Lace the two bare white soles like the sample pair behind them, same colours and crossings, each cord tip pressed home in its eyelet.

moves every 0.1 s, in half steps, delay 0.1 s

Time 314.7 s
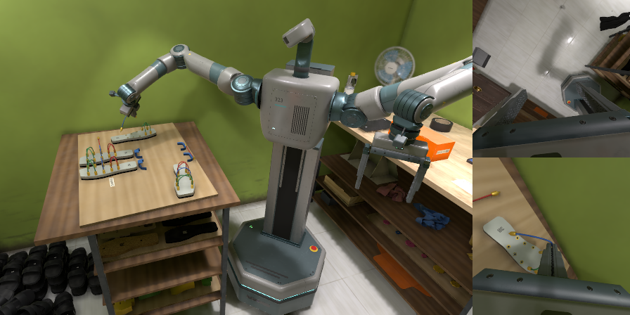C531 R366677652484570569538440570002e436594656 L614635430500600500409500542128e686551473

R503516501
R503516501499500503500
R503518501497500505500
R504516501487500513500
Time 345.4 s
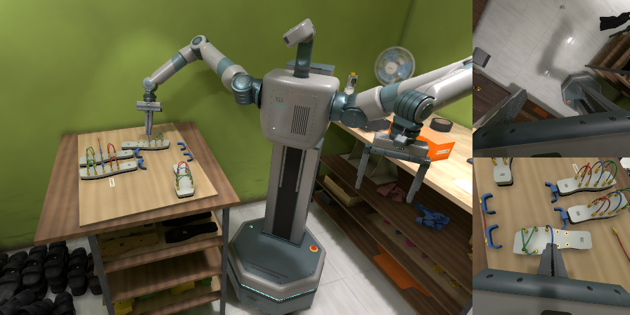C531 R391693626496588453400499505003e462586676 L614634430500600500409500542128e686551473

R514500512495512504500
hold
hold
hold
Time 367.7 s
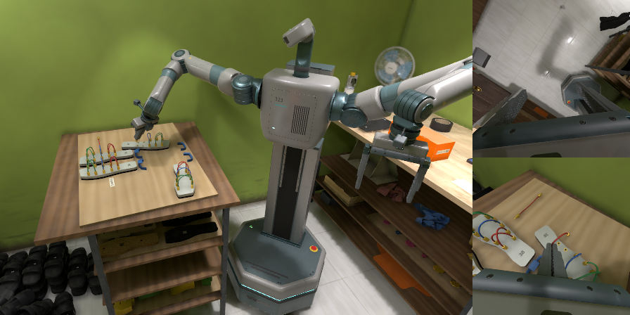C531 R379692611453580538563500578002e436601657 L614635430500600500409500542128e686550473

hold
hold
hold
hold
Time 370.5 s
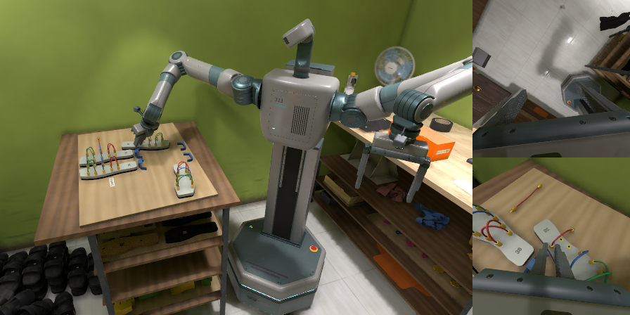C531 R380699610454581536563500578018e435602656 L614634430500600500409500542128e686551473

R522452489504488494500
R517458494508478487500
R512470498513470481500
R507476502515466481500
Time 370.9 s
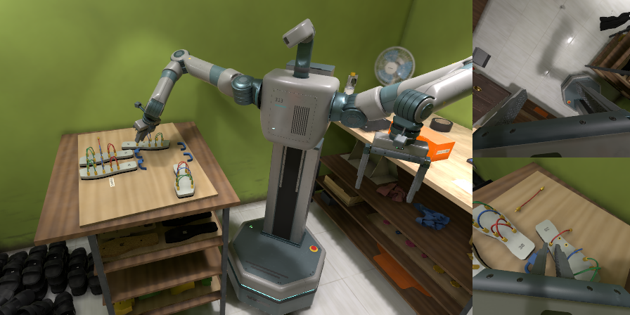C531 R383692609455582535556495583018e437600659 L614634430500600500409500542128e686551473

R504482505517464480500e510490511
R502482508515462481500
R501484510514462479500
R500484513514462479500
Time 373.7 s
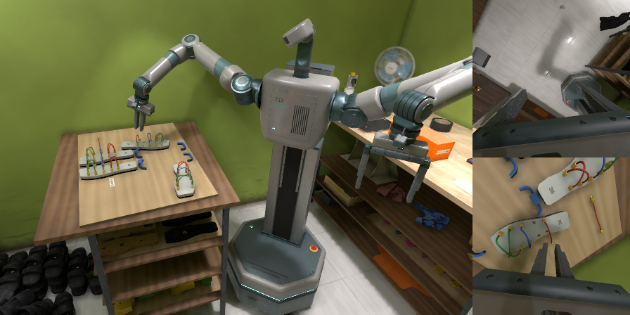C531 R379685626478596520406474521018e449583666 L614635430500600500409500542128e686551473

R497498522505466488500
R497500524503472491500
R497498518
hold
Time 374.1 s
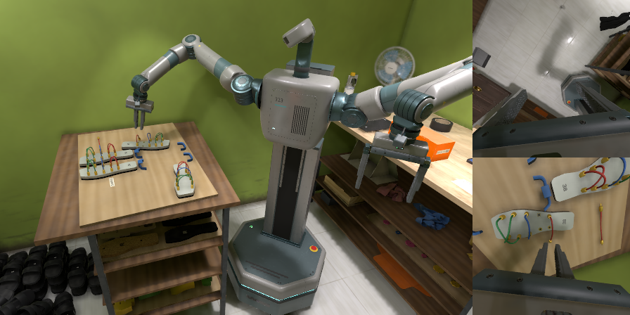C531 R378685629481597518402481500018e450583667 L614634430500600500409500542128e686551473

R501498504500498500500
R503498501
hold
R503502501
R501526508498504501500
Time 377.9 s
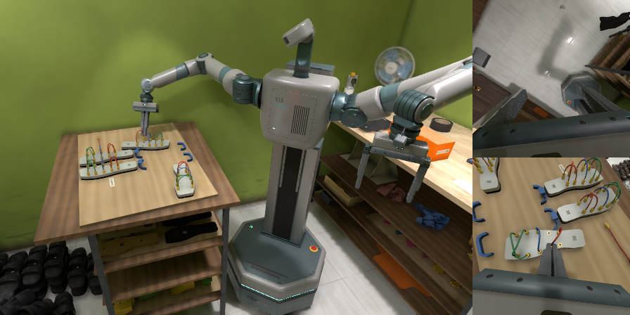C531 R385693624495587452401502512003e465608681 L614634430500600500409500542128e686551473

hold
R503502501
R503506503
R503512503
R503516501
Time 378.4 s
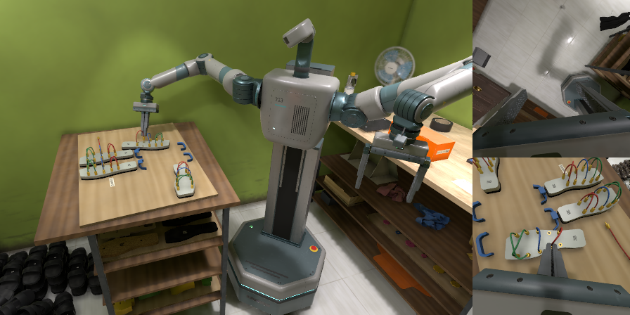C531 R385694624495587452401502512003e465609681 L614634430500600500409500542128e686551473

R500520500503502497500
R499524498504502492500
R500532500504500492500
R501540502
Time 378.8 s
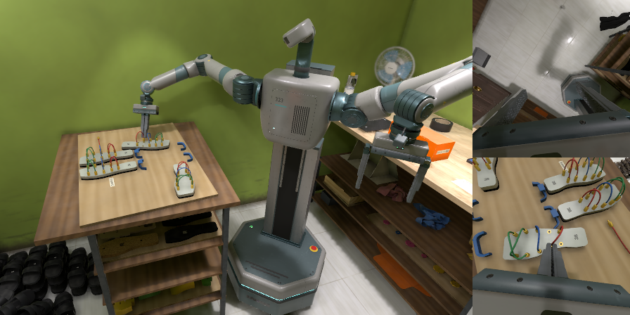C531 R385697624497588452401504513003e463610680 L614634430500600500409500542128e686551473

R501538502
hold
R501520502
R501510502
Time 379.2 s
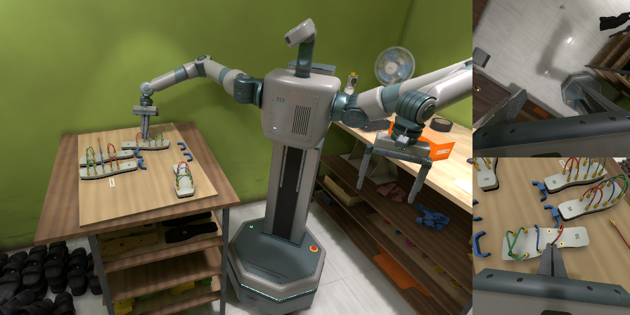C531 R385698624497587451401504513003e462612680 L615635430500600500409500542128e686551473

R501506502
hold
hold
hold
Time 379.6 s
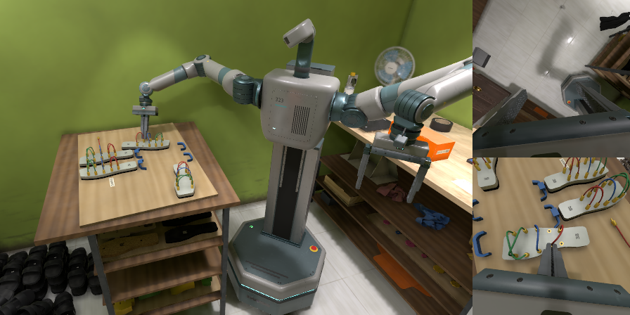C531 R385698624498588452401505513003e462610680 L614635430500600500409500542128e686551473

R501508502502500499516
hold
hold
hold
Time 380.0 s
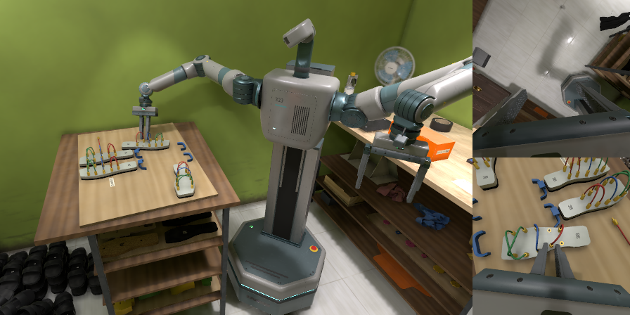C531 R385700624499588453401505513019e462611679 L614634430500600500409500542128e686551473

R503492503
R499474511
R492456521503500501500
R476444523510498505500
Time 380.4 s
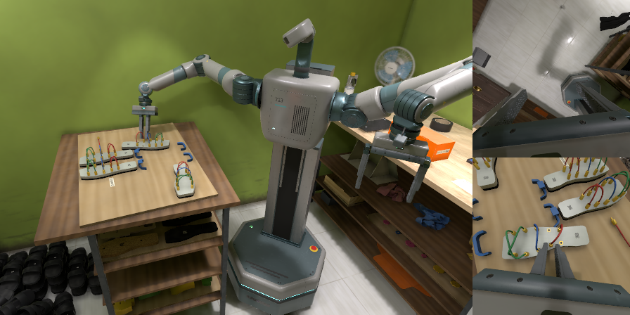C531 R384696625499588453401505513019e462609680 L614634430500600500409500542128e686551473

R459444517522494510500
R449458506532490513500
R444472497537488516500
R445486493539486517500
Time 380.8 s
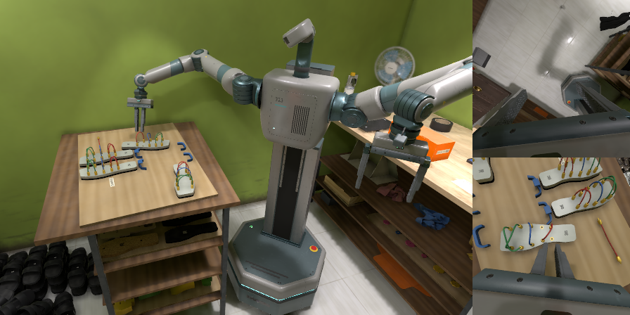C531 R376689627495595468400497508019e456600676 L614634430500600500409500542128e686551473

R445490493541486516500
R447494492541486516500
R447496492541486516500
R447498492542486514500
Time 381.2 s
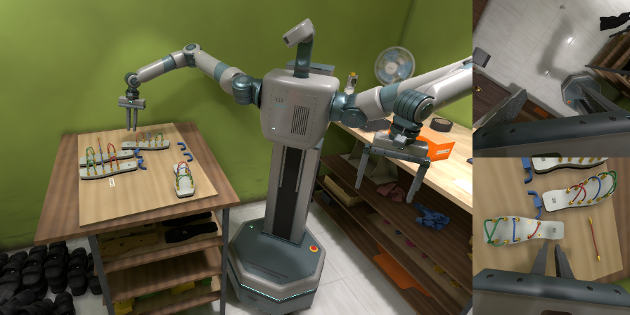C531 R366688626487599491401487497019e447594667 L614634430500600500409500542128e686551473

R445498493542486514500
R445498493542486512500
R445500493544486511500
R447502492544488511500
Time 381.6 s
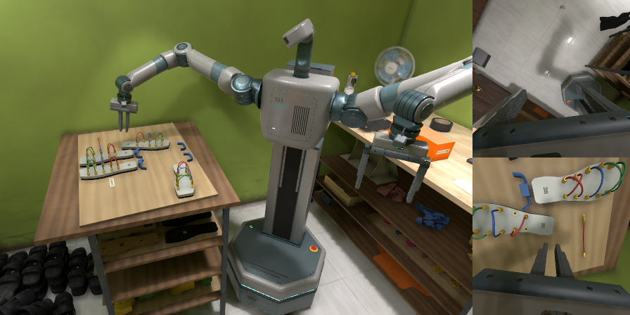C531 R356688624480597515403483484019e437593657 L614634430500600500409500542128e686551473

R447502492543488509500
R447504492543488509500
R446504494544488507500
R447506492544488507500
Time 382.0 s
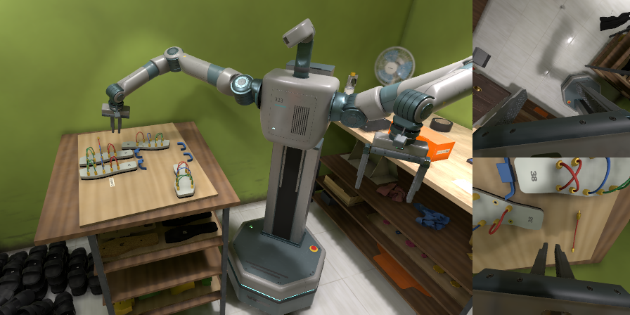C531 R346689623474589538405484473019e427598645 L614634430500600500409500542128e686551473

R448508494546488506500
R449510493545488504500
R449510493545490504500
R449512493543490503500
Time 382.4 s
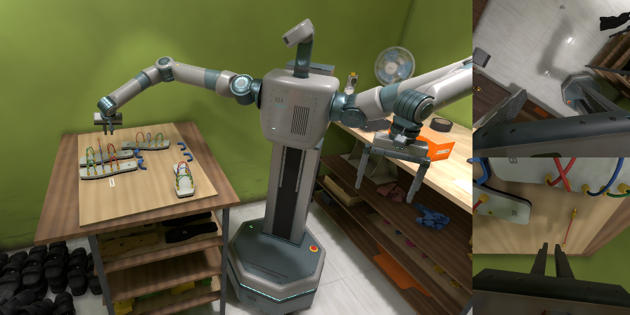C531 R337691621469575559408491463019e419609632 L614634430500600500409500542128e686551473

R449512491541492504500
R447514492537492503500
R447516492528494502500
R463510495517496501500
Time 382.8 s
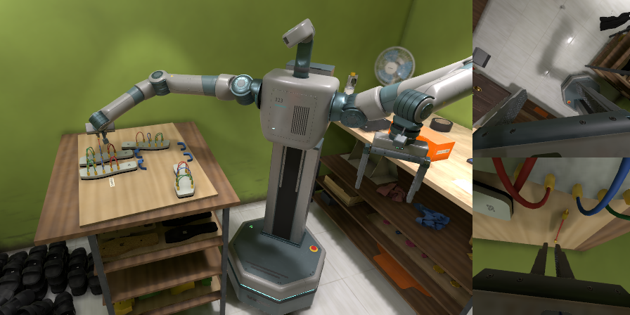C531 R327694620466560572409499458019e414622619 L614634430500600500409500542128e686551473

hold
hold
hold
R503498501
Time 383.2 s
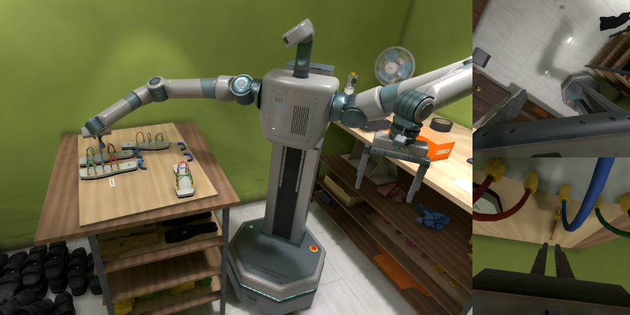C531 R325695620465557574410500457019e413624615 L614634430500600500409500542128e686551473

hold
hold
hold
R503498501
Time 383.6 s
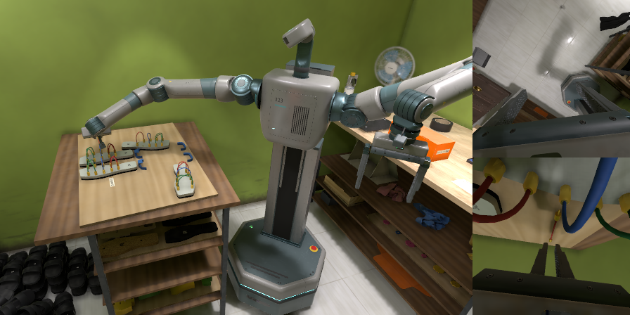C531 R325695620465557574410500457019e413625615 L614634430500600500409500542128e686551473

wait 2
R493514523
R483530545500502500500
R475542560
R475542559
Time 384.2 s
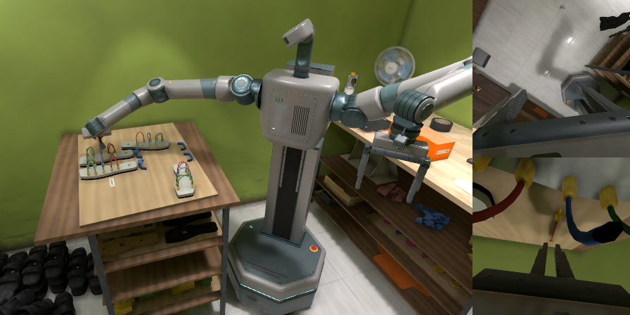C531 R322700626466557574409500458019e413627614 L614634430500600500409500542128e686551473

R480532549
R488522533
R494510521
hold
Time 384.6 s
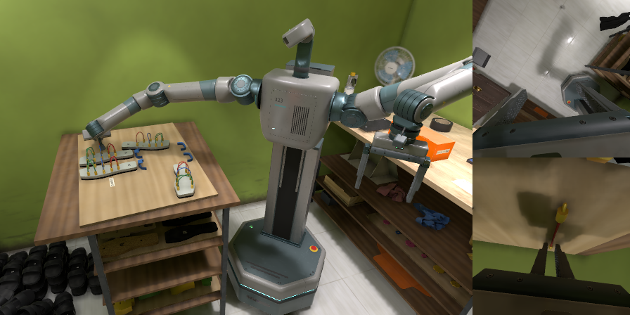C531 R319705632466558574409500458019e413630612 L614634430500600500409500542128e686551473

hold
hold
hold
R502498499500500500482
hold
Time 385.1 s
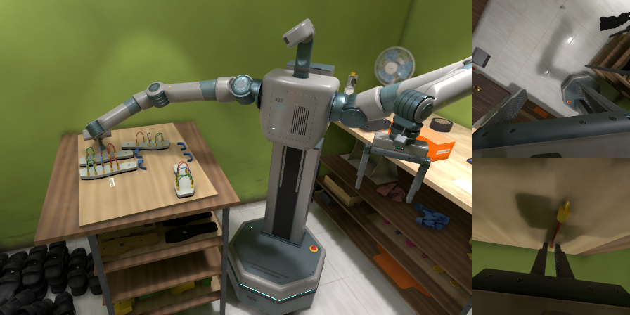C531 R319705633465557574409500458019e413630612 L614634430500600500409500542128e686551473

hold
hold
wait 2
R504474499496500499500
R504448501493500498500
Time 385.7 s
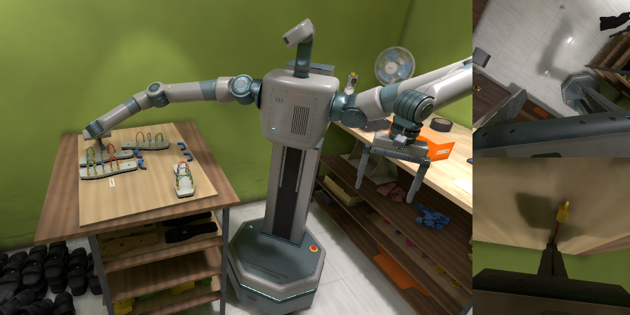C531 R319705632465558574409500457002e413630613 L614635430500600500409500542128e686551473

R505420503483500493500
R509408501473502488500
R511406501464508486500
R512410498461514490500
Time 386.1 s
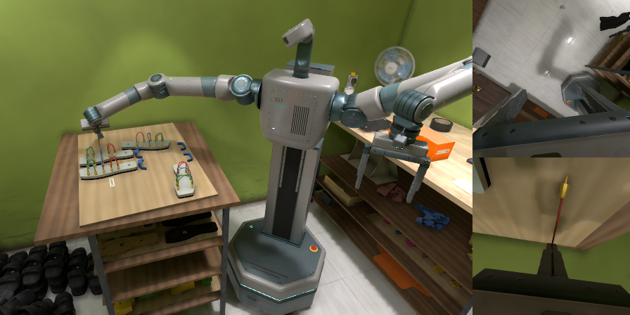C531 R320690632470569566409500459002e414619621 L614634430500600500409500542128e686551473

R510422499464524493500
R510434497468530498500
R511446496473536502500
R514452498477540505500
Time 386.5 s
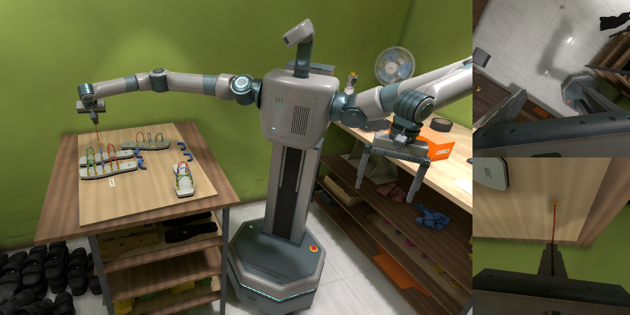C531 R321678632482583553403495475002e414616621 L614634430500600500409500542128e686551473

R516454499479540507500
R518456496479540507500
R520456496480540509500
R520458496480542509500
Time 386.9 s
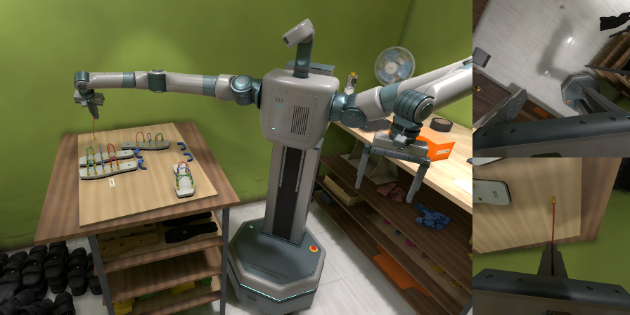C531 R323671631491589545401489500002e413615617 L614634430500600500409500542128e686551473

R523460495480542511500
R525464494480542511500
R529466493481540512500
R532468494481540512500
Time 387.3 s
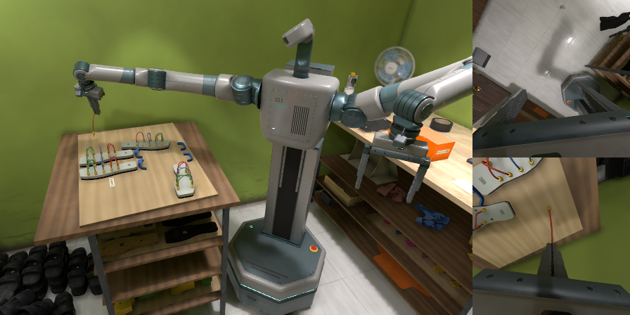C531 R327665630495593536405484527002e414612620 L614635430500600500409500542128e686551473

R534470493481540512500
R535474493482542514500
R537478490482542514500
R539482490484542516500e532476567
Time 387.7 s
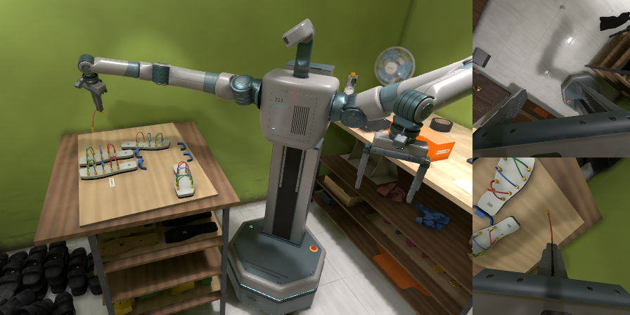C531 R332660628494596527417480551002e418607630 L614634430500600500409500542128e686551473

R541484489484542516500
R542488488484542516500
R543492490484542516500
R543494490486542515500
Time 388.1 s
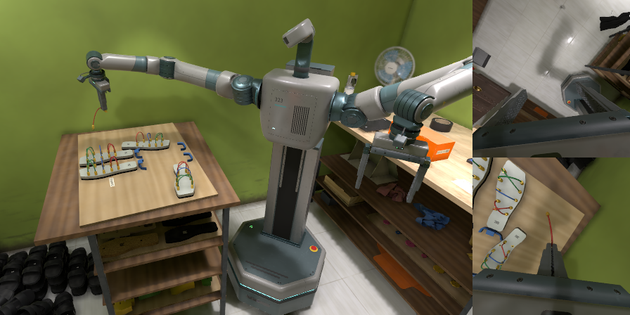C531 R339658626490597521435478572002e424603642 L614634430500600500409500542128e686551473

R542496488490542514500
R542496488494544513500
R542498486499546509500
R542498486502546508500
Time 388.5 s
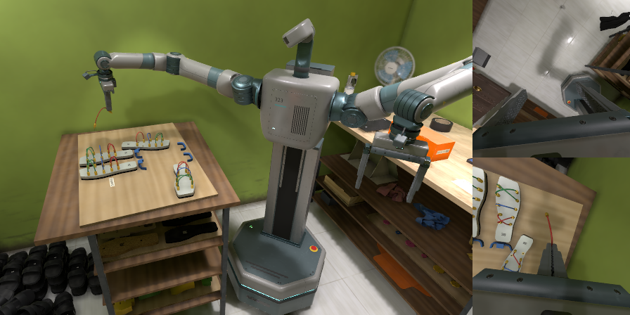C531 R346658624487597520458477588002e430601650 L614634430500600500409500542128e686551473

R544498486504546505500
R544496486506546504500
R544496488505546503500
R544496488505546503500e494506494
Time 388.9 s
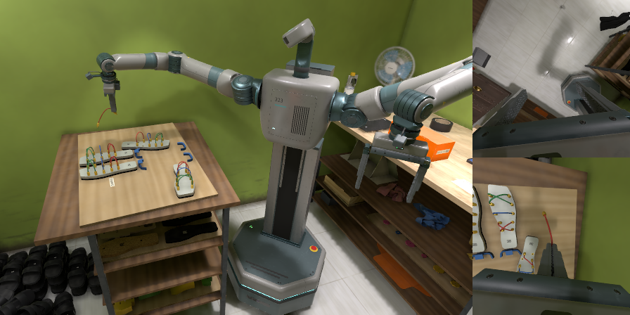C531 R353658621491596526485473595002e430600650 L614634430500600500409500542128e686551473

R542498488505546503500e494510494
R544498486507546502500e496506493
R544498486507548502500e492494488
R544498486507548502500e494480487
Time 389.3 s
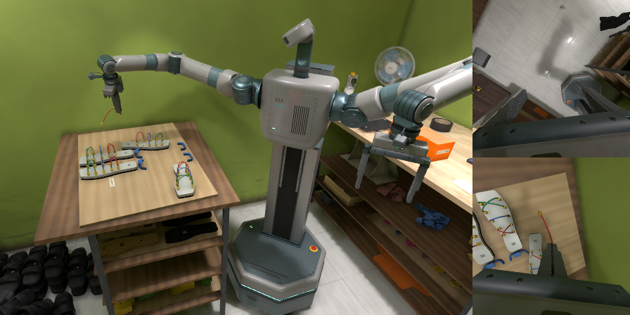C531 R360658619497595531512469594002e429600649 L614635430500600500409500542128e686551473

R544496488506546500500e496468487
R544496488506546500500e495464485
R544496488506546500500e498464486
R544498488506546500500e497462484
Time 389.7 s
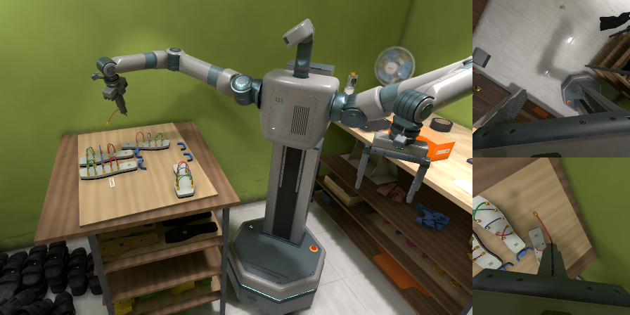C531 R367658617506594535538466586002e429595647 L614634430500600500409500542128e686551473

R542498488506546500500e499458484
R544498488506546500500e498458482
R546496485506546500500e498460482
R549496484506544498500e501462485
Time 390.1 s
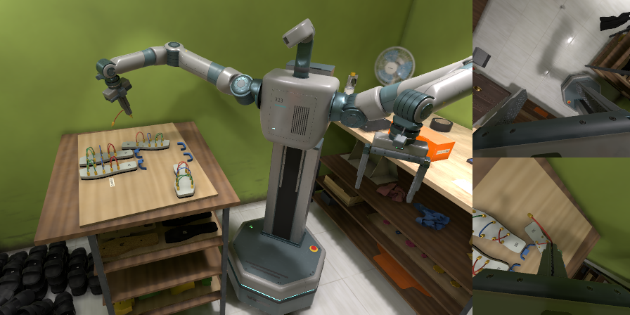C531 R375658614516592536561462570002e429587644 L614635430500600500409500542128e686551473

R558496483504536499500e508458493
R560498483502528499500e514454498
R546498485e510466497
hold
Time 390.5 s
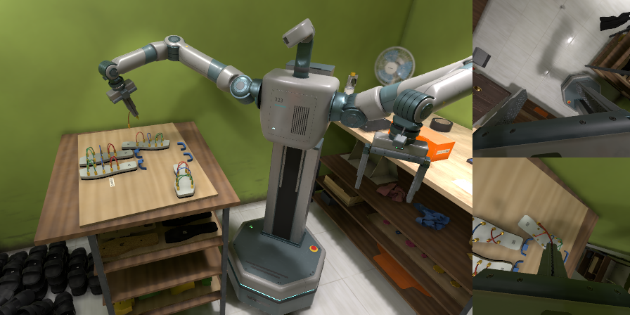C531 R384658611523591534572460557002e431580644 L614634430500600500409500542128e686551473

hold
R503498501
hold
R503496503500500500500
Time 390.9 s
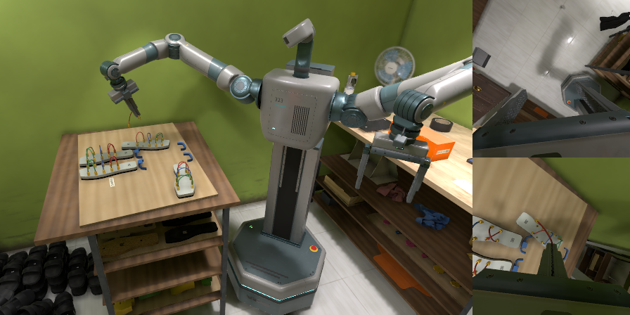C531 R385658611523591534572460557002e431579644 L614634430500600500409500542128e686551473

hold
hold
hold
hold
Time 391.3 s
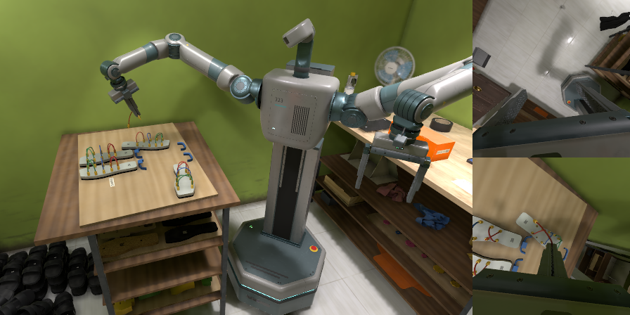C531 R385658611524591534572460556002e431579644 L614634430500600500409500542128e686551473

hold
hold
hold
hold
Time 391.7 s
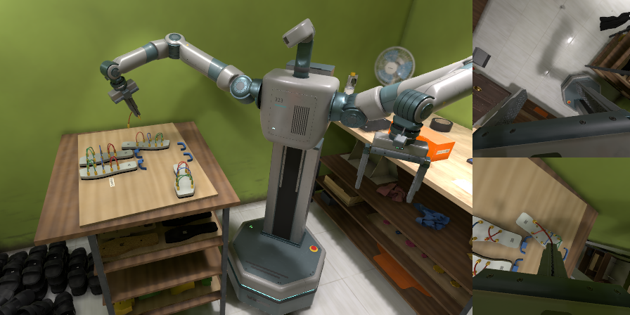C531 R385658611524591534572460556002e431579644 L614634430500600500409500542128e686551473

R502526499501500502500
R503552501502500506500
R504566501506500517500
R504560501509500529500
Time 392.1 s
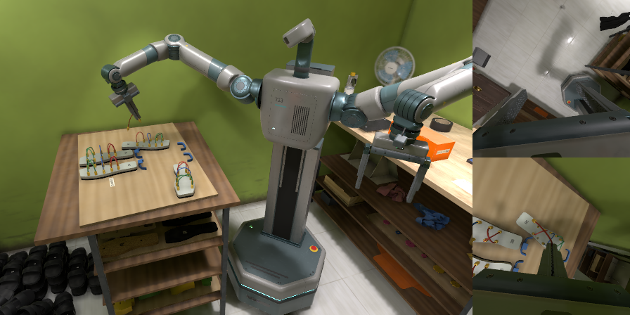C531 R385665611520591535574462556002e430580643 L614634430500600500409500542128e686551473

R508554499512500538500
R510550499514500542500
R510552499514500544500
R508552499514500542500
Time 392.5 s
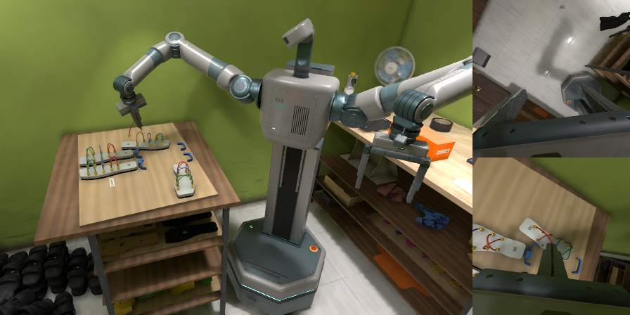C531 R386675611498590543581476553002e432577644 L614635430500600500409500542128e686551473

R506554498512500542500
R506554498512500542500
R508552498510500539500
R508550498510500532500
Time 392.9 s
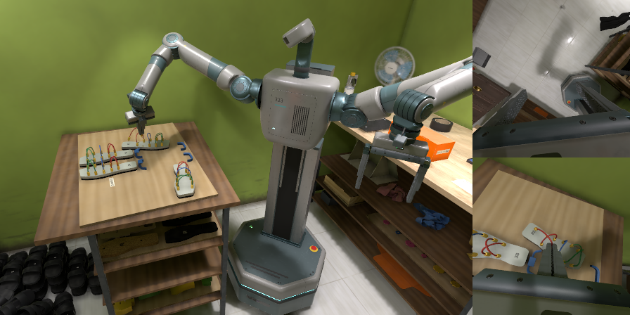C531 R387685610476583550585493552002e429580641 L614634430500600500409500542128e686551473

R506548498507500521500
R504544499504500511500
R503530501
hold
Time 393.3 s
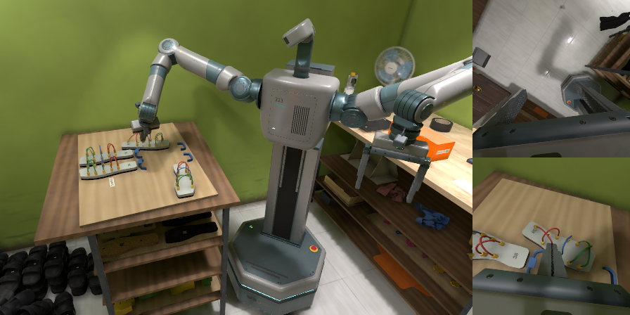C531 R387693610468579553586500552002e425586638 L614635430500600500409500542128e686551473

hold
hold
hold
R501498502
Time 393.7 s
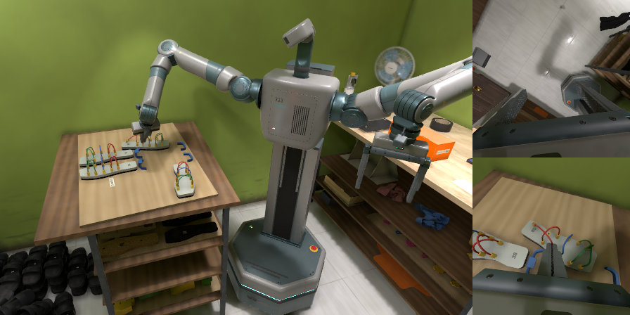C531 R387694610468579553586500552002e425586638 L614634430500600500409500542128e686551473

R501500502
R503504501
R503508501
R503512501
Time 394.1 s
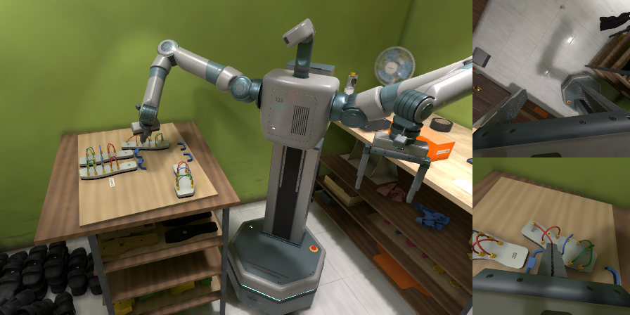C531 R387695610469579553586500552002e425587638 L614635430500600500409500542128e686551473

R501516502497500499500
R501520502496500495500
R501528502
R503538501496498495500
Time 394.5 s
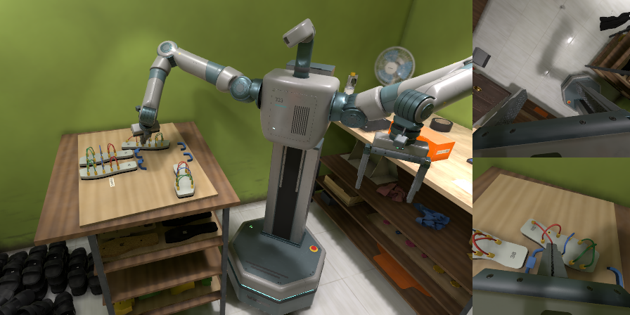C531 R387697610470580552586499552002e424588637 L614635430500600500409500542128e686551473

R503540501
R501534504
R501524504
R501512504
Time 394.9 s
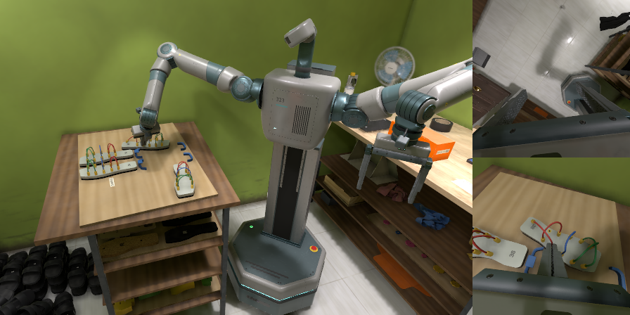C531 R387698610468579552585499552002e423590637 L615635430500600500409500542128e686551473

R501506504
hold
hold
hold
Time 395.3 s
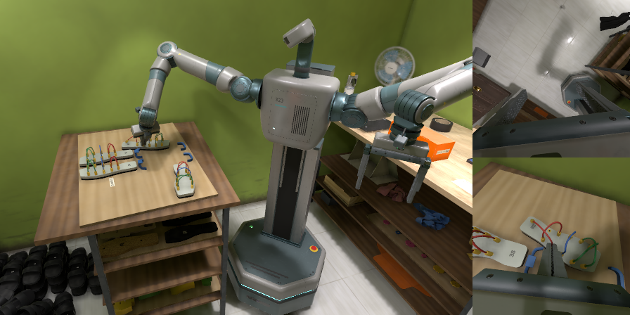C531 R387698610470580551585499552002e424588637 L614635430500600500409500542128e686551473

hold
R501506504499500498516
hold
hold
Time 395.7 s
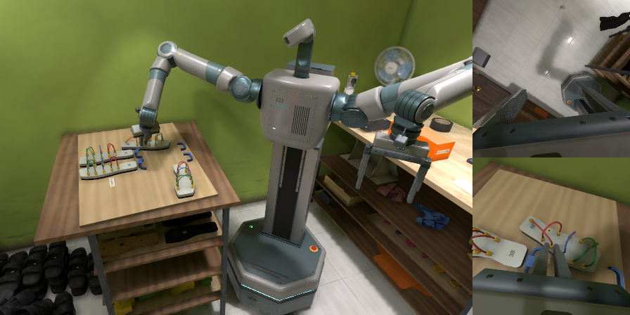C531 R387699610470581551585498552018e424588637 L614635430500600500409500542128e686551473

hold
R504484494
R510464484
R512452479499494498500
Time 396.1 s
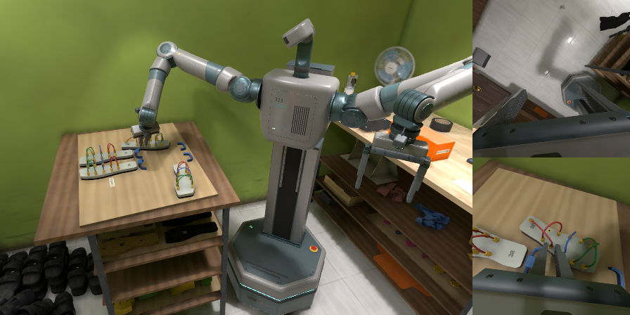C531 R387697609471581551585498552018e424588637 L614634430500600500409500542128e686551473

R512452484499482492500
R510462491502470487500
R505470496503462484500
R504478499503460482500
